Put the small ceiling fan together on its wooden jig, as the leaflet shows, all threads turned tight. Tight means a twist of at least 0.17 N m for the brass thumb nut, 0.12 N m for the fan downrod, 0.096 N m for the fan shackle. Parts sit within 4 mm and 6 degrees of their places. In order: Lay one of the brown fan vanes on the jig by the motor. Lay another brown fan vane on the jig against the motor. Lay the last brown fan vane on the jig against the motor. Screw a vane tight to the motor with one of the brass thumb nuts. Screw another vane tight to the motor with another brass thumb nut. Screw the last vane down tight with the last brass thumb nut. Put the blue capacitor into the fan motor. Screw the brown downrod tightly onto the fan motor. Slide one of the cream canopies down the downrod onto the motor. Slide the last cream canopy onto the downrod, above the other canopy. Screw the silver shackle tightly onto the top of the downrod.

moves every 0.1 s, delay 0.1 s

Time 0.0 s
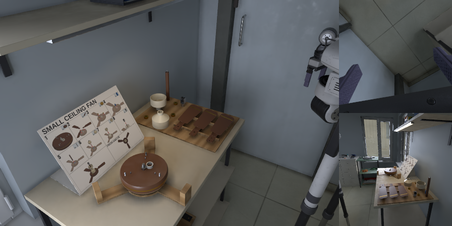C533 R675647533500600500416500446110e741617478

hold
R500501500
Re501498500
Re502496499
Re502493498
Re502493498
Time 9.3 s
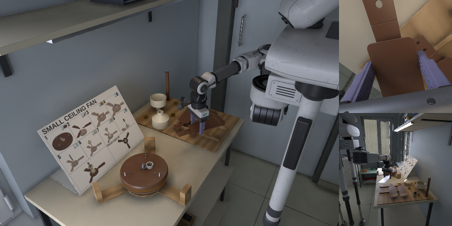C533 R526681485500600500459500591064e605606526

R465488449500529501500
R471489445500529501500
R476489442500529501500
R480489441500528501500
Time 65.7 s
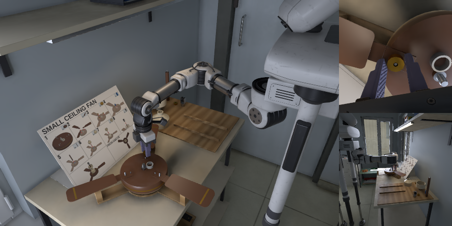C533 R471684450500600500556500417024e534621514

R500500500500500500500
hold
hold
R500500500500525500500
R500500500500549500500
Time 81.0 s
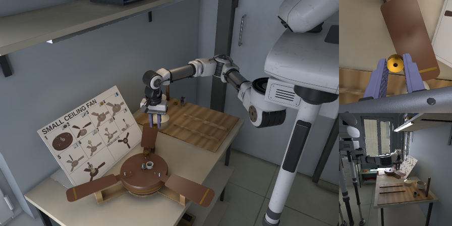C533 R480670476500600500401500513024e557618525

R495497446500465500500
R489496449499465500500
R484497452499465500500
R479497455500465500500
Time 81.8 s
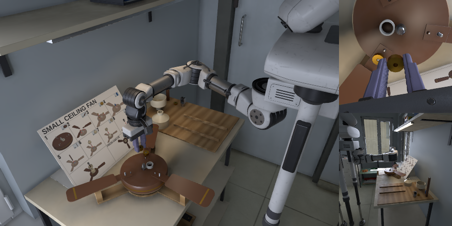C533 R465668437500600500438501422024e525617507

R472499463499466500500
R475503468499469501500
R483511479500476501500
R492517490500484501500
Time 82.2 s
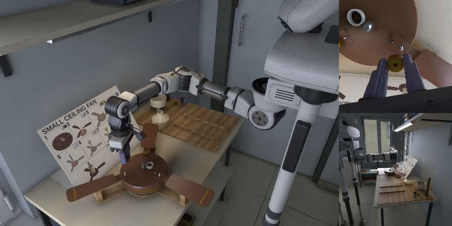C533 R454668423500600500480500402024e511617493

R497513497500492500500
hold
hold
hold
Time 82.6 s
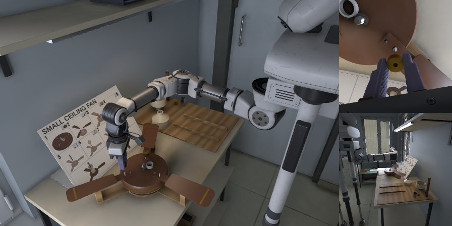C533 R452673421500600500490500400024e509620490

R501509501
R501518502
R500522501
R500520501
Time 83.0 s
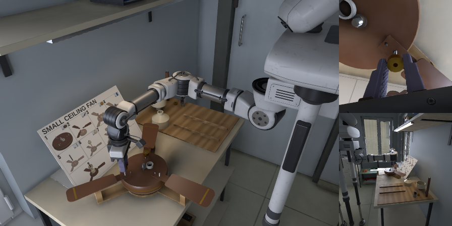C533 R453677422500600500490500400024e510622491

R500516500
R500512500
R500507500
hold
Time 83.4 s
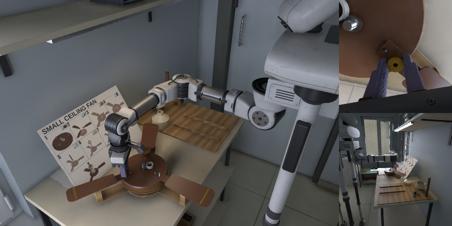C533 R452684422500600500490500400024e510625491

hold
R500501500500523500500
R500501500500546501500
R500501500500557501500
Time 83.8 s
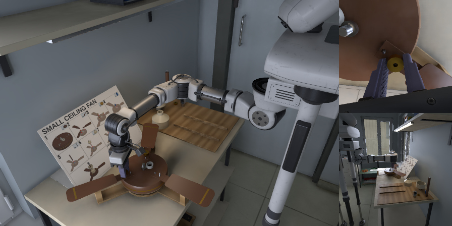C533 R452684422500600500469500405024e510625491

R500501500500558500500
R500501500500558500500
R500501500500557501500e500504501
R500501500500557501500
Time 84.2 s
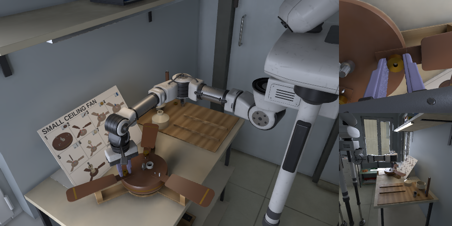C533 R452684422500600500409500458024e510624491

R500501500499558501500
R500501500499558501500
R500501500500557501500
R500501500500557500500
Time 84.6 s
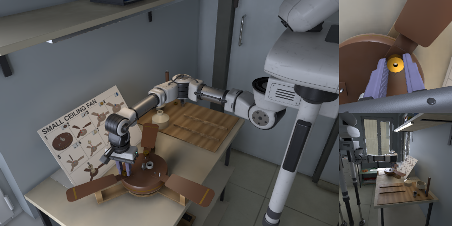C533 R452684422500600500408500539024e510625491

R500501500500557500500
R500501500500557501500
R500501500500557501500
R501501500500557501500
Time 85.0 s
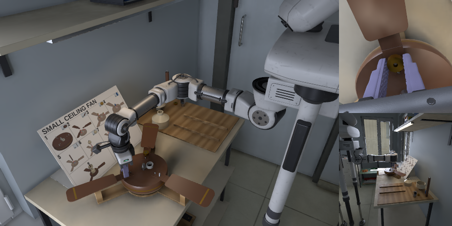C533 R452684422500600500476500597024e510625491

R501501500500557500500e500502500
R501501500500557500500
R500501500500557500500
R500501500499557500500
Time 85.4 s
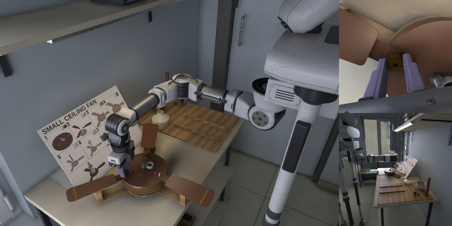C533 R452684422500600500546500589024e510625491

R500501500499557500500e500504501
R500501500500557500500
R500501500500557500500
R500501500500557501500
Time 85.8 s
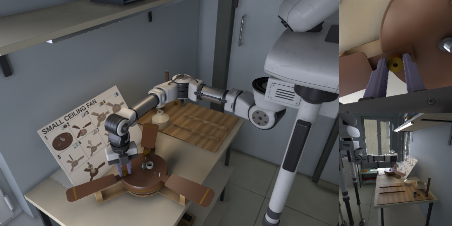C533 R452684422500600500599500516024e510625491

R500501500500553501510
R500501500500534500506
R500501500500513500500
hold
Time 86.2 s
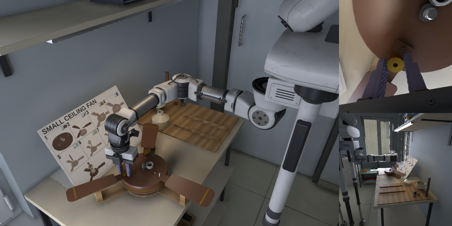C533 R452684422501600500594500466033e510625491

hold
hold
R500500500
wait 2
R500500500500476500500
R500500500500451500500
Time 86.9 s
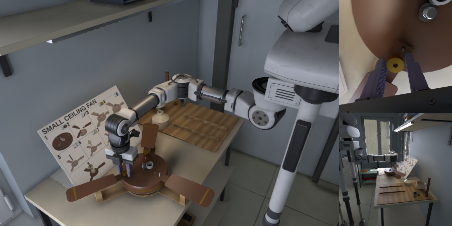C533 R452684422500600500594500466030e510625491

R500500500500440500500
R500500500500439500500e499504500
R500499500500439499500
R500500500500439499500
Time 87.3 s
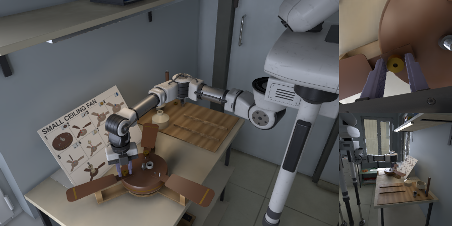C533 R452684422500600500591500542030e510625491

R500500500500439500500
R500500500500439500500
R500499500500439500500
R500500500500439500500
